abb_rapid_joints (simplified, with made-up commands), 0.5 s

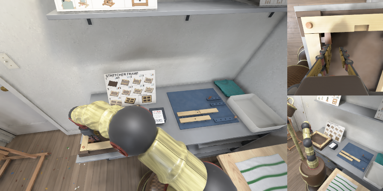R joints -58 12 43 74 -1 52 -40, 347 511 868, 0 -1 -100, 99 15 0, 26. Torso joints 126. Base. Camera 53 195 1615, 66 -1 -75, -1 -100 0
MoveAbsJ [-58.5,11.6,42.7,74.3,-0.6,51.9,-39.5], v10, fine, tool0;
g_MoveTo 25.8;
Set_torso [125.9];
Set_base [0.0,0.0,0.0];

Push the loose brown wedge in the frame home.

MoveAbsJ [-58.4,10.6,42.5,74.9,-0.2,52.2,-39.7], v20, fine, tool0;
g_MoveTo 22.5;
Set_base [0.0,0.1,0.0];
